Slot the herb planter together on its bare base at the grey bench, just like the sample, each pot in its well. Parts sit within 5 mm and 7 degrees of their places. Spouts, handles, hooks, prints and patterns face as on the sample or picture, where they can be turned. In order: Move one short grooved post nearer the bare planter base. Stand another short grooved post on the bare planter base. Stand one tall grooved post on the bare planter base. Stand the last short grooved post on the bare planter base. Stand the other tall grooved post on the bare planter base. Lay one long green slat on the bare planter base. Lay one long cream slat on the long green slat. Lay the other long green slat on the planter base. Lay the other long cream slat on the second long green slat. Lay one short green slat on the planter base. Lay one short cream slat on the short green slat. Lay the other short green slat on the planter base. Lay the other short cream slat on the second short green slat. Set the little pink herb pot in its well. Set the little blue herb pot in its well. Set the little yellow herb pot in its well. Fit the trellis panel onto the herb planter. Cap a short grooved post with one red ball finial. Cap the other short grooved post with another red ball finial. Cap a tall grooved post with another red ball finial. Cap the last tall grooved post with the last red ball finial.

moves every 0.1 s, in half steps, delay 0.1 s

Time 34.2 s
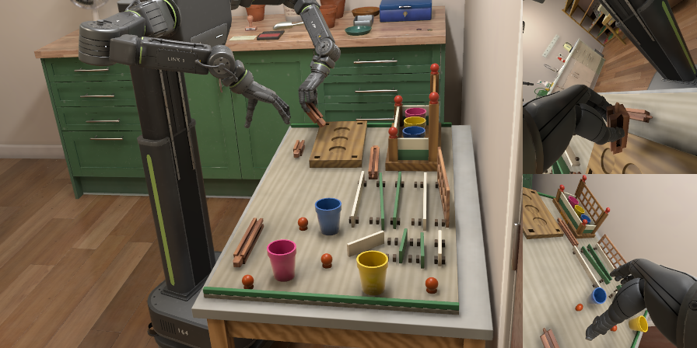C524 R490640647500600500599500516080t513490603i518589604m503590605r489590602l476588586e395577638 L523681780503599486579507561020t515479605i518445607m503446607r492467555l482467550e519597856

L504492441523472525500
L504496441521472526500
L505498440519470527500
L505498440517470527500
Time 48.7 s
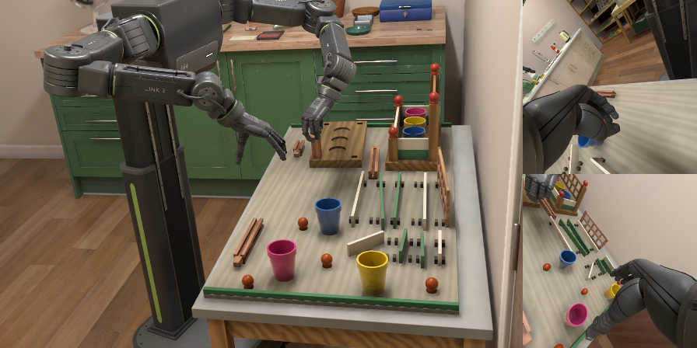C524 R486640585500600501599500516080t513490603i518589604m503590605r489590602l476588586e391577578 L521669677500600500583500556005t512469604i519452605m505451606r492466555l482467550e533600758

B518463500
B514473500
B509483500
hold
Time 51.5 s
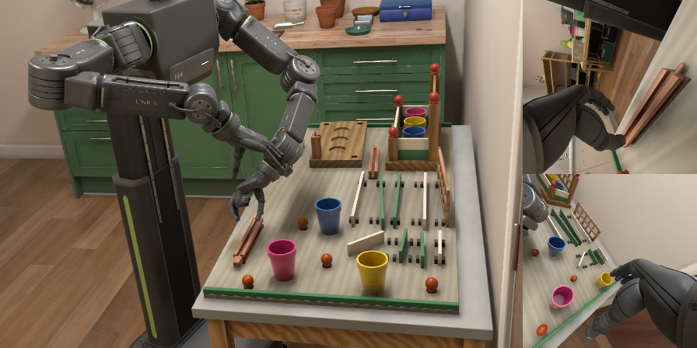C524 R485640572500600500599500516080t513490603i518589604m503590605r489590602l476588586e390577564 L472698623486580442597501477042t512488604i519434605m505433606r492466555l482467550e513632708

hold
hold
hold
hold
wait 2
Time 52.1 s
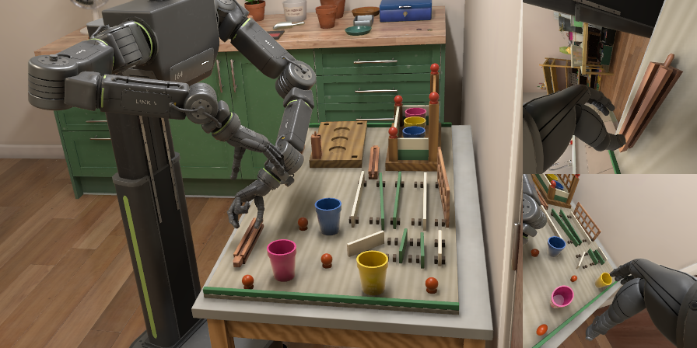C524 R485640572500600500599500516080t513490603i518589604m503590605r489590602l476588586e390577564 L471700623484579440597500475042t512488604i519434605m505433606r492466555l482467550e511634707

L502498504
hold
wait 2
L499514503
L500530504
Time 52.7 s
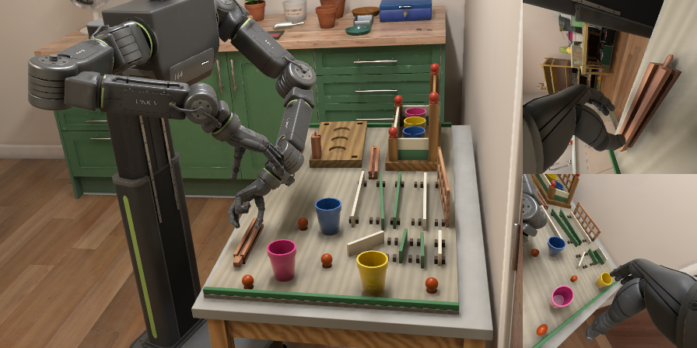C524 R485640572500600500599500516080t513490603i518589604m503590605r489590602l476588586e390577564 L471700623484579440597500475042t512488604i519434605m505433606r492466555l482467550e511634708

L500542504
L500546504501500502500
L500540504
L497532503
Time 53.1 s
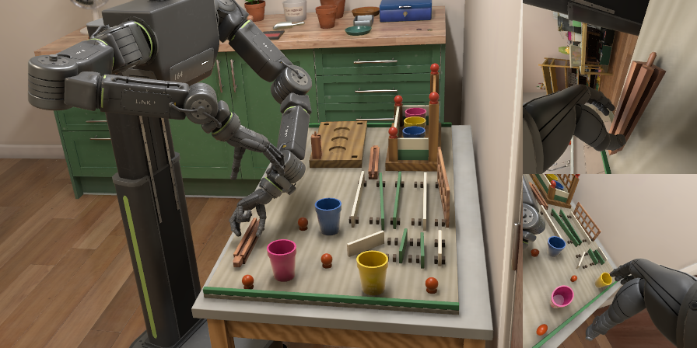C524 R485640572500600500599500516080t513490603i518589604m503590605r489590602l476588586e390577564 L472708624484579440597501475042t512488604i519434605m505433606r492466555l482467550e508636706

L500518504
L499508503
hold
hold
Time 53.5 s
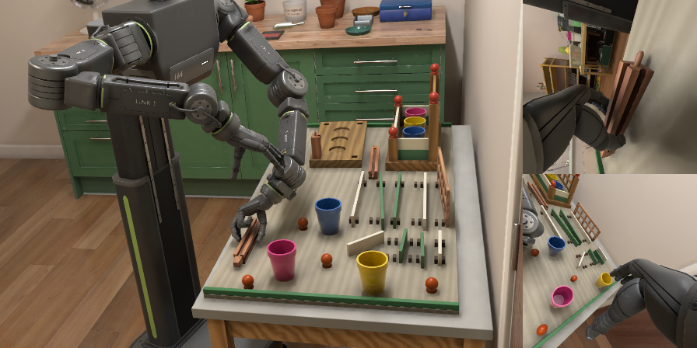C524 R485640572500600500599500516080t513490603i518589604m503590605r489590602l476588586e390577564 L472711624484579441597501475042t512488604i519434605m505433606r492466555l482467550e505638705

hold
Lt502487500i498510500m498510500
Li499507501m498509501
Li499508501m499509501
Lt501495500i500509500m500510499
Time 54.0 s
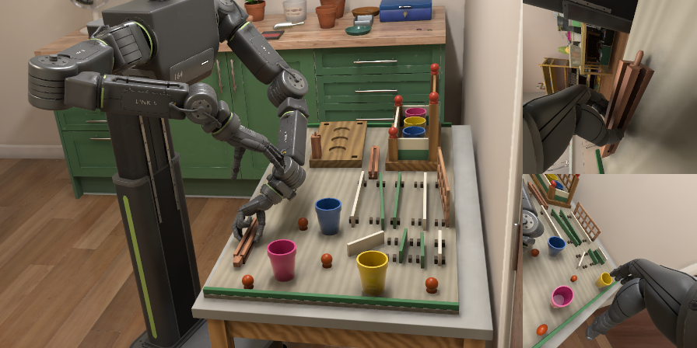C524 R485640572500600500599500516080t513490603i518589604m503590605r489590602l476588586e390577564 L472711624484579441597501475025t514478605i518440606m503440606r492466555l482467550e505638705

Lt500493500i499510499m500511499
Lt500490499i499512498m500511498
Lt500484497i499514496m500512496
Lt500481495i499515495m501514494
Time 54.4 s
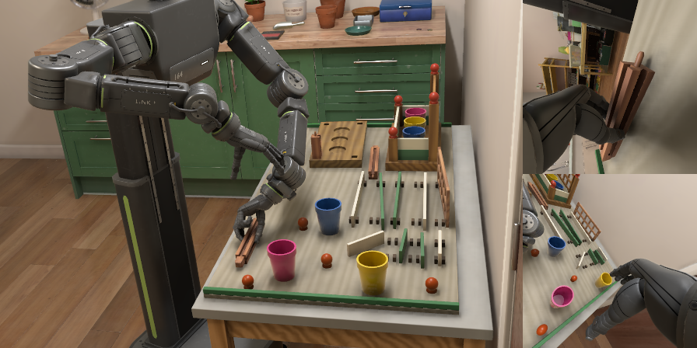C524 R485640572500600500599500516080t513490603i518589604m503590605r489590602l476588586e390577564 L471711624484579441597501475022t514481606i518446607m503446607r492466555l482467550e505638705

Lt500479495
Lt500478494m501512495
hold
hold
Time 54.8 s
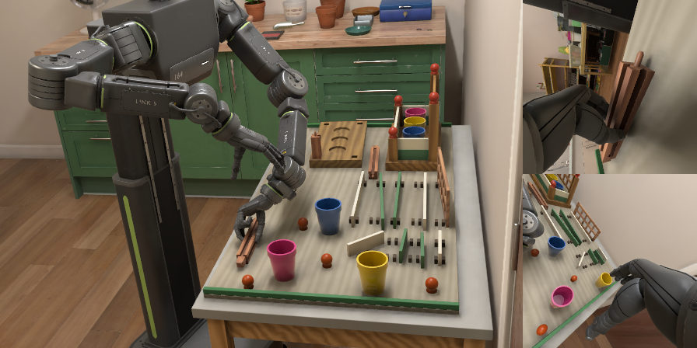C524 R485640572500600500599500516080t513490603i518589604m503590605r489590602l476588586e390577564 L472711624484579441597501475021t514481606i517447606m503447607r492466555l482467550e505638705

L499488503
L499476503
L499460503
L499448503
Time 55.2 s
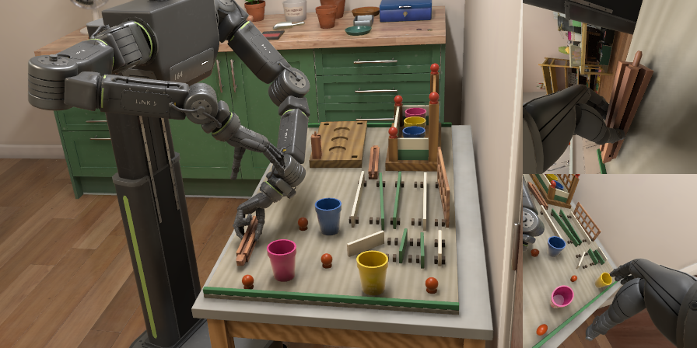C524 R485640572500600500599500516080t513490603i518589604m503590605r489590602l476588586e390577564 L471708624484579441597501475021t514481606i517447606m503447607r492466555l482467550e507637706

L502448504
L499456503
L499474503
hold
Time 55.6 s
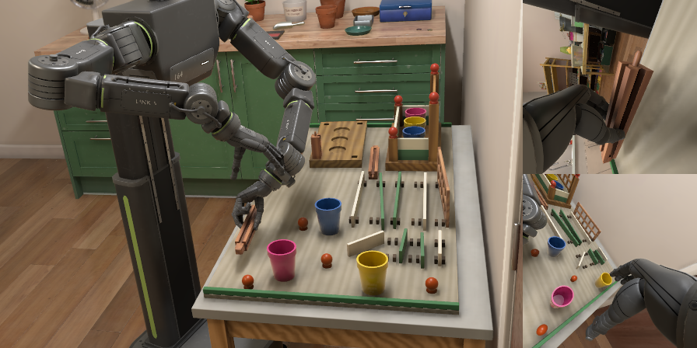C524 R485640572500600500599500516080t513490603i518589604m503590605r489590602l476588586e390577564 L471700624484579441597501475021t514481606i517447606m503447607r492466555l482467550e511634708

hold
hold
L505486502504494498500
L514472502508484498500
L523456502513474499500
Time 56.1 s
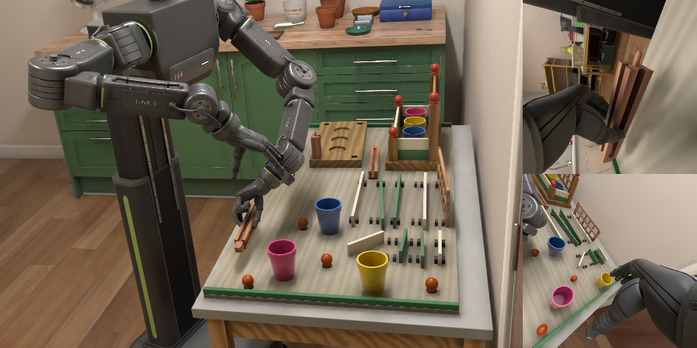C524 R485640572500600500599500516080t513490603i518589604m503590605r489590602l476588586e390577564 L472700624484579441597501475021t514481606i517447606m503447607r492466555l482467550e512633708

L529448506517466499500
L535442508517462499500
L538440511520460500500
L540442515519460502500
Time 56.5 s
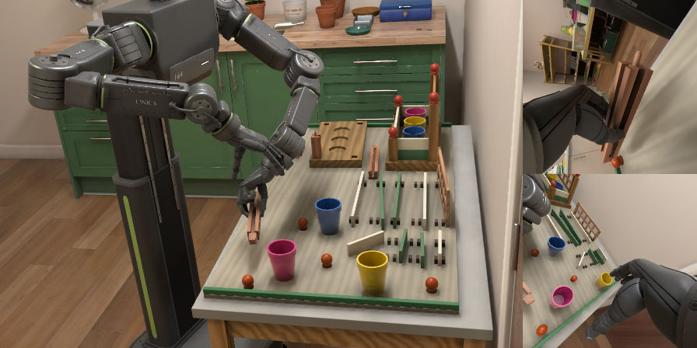C524 R485640572500600500599500516080t513490603i518589604m503590605r489590602l476588586e390577564 L477691624496585447600501494021t514481606i517447606m503447607r492466555l482467550e519626711

L542444518520458504500
L544450524520458504500e535446523
L547452529520458504500e532446527
L547456531519460507500e528452531
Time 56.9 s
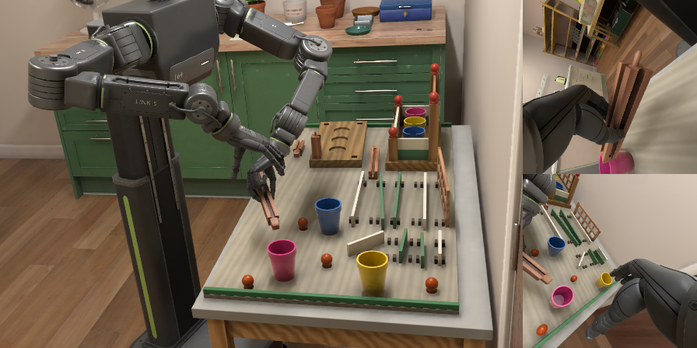C524 R485640572500600500599500516080t513490603i518589604m503590605r489590602l476588586e390577564 L486681628508591460597501523021t514481606i517447606m503447607r492466555l482467550e527614716

L546458534519460509500
L548462537518460509500
L549466539518458509500
L551468543517458512500
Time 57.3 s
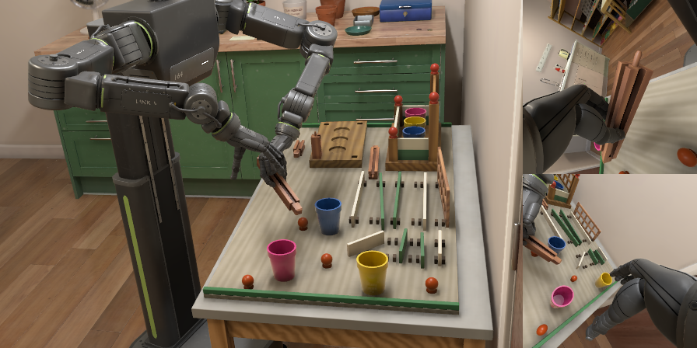C524 R485640572500600500599500516080t513490603i518589604m503590605r489590602l476588586e390577564 L495674634512596473588502547021t514481606i517447606m503447607r492466555l482467550e531607723

L549470544517460512500
L548472546515460513500
L550476547515460513500
L550478550514460516500
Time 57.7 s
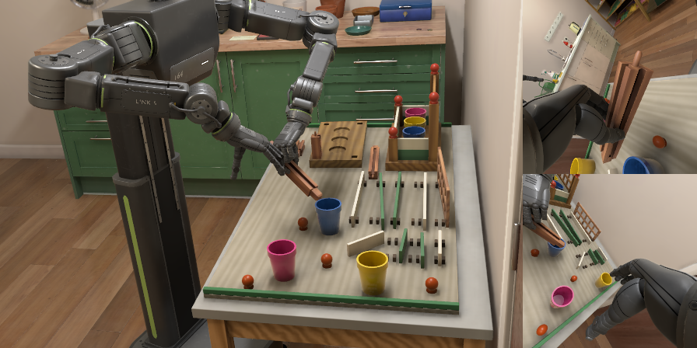C524 R485640572500600500599500516080t513490603i518589604m503590605r489590602l476588586e390577564 L503669641511598484576502565021t514481606i517447606m503447607r492466555l482467550e533604730

L550480550512460516500
L549482552512458516500
L549484552510458517500e497478554
L548486555510458517500
